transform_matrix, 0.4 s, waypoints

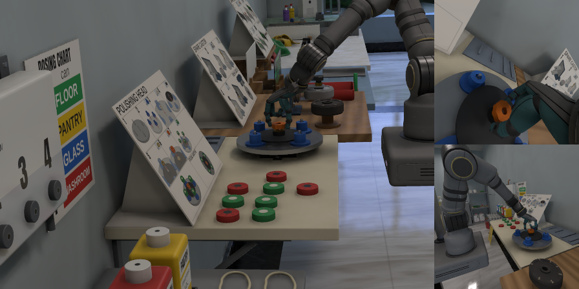R 457 -42 77, 0 0 -100, 86 -52 0, 30, tips 13 10 104, 12 69 106, 5 37 62. Base. Camera 309 1897 581, 16 -95 -27, -99 -15 -6
matrix: 0.516 0.857 0.001 0.457 0.857 -0.516 -0.003 -0.042 -0.002 0.003 -1.000 0.077; gripper: 0.030; thumb: 0.013 0.010 0.104; index: 0.012 0.069 0.106; middle: 0.005 0.037 0.062
base: 0.000 0.000 0.000

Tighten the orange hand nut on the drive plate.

matrix: 0.516 0.857 0.002 0.457 0.857 -0.516 -0.004 -0.043 -0.003 0.003 -1.000 0.077; gripper: 0.007; thumb: 0.014 0.024 0.103; index: 0.014 0.049 0.103; middle: 0.005 0.037 0.059
